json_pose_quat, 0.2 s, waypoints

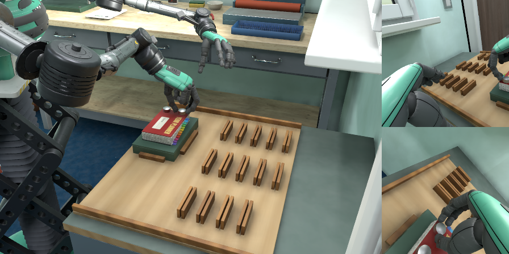R 470 -51 87, 3 -2 -100, 99 -16 4, 20, tips 15 30 124, 23 64 125, 6 66 125, -10 43 56, -22 42 51. L 573 128 137, -14 -61 -78, -55 71 -45, 96, tips 15 12 123, 21 -106 124, 4 -106 125, -13 -107 122, -28 -104 102. Base. Camera 446 -974 580, 5 86 -52, 100 -6 0
{"right": {"position": [0.470, -0.051, 0.087], "rotation": [0.018, 0.761, 0.648, 0.007], "gripper": 0.020, "thumb": [0.015, 0.030, 0.124], "index": [0.023, 0.064, 0.125], "middle": [0.006, 0.066, 0.125], "ring": [-0.010, 0.043, 0.056], "little": [-0.022, 0.042, 0.051]}, "left": {"position": [0.573, 0.128, 0.137], "rotation": [0.158, 0.250, -0.910, 0.291], "gripper": 0.096, "thumb": [0.015, 0.012, 0.123], "index": [0.021, -0.106, 0.124], "middle": [0.004, -0.106, 0.125], "ring": [-0.013, -0.107, 0.122], "little": [-0.028, -0.104, 0.102]}, "base": [0.000, 0.000, 0.000]}

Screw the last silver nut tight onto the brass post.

{"right": {"position": [0.468, -0.051, 0.086], "rotation": [0.012, 0.596, 0.803, 0.010], "gripper": 0.019, "ring": [-0.011, 0.043, 0.055]}, "left": {"position": [0.573, 0.129, 0.137]}}
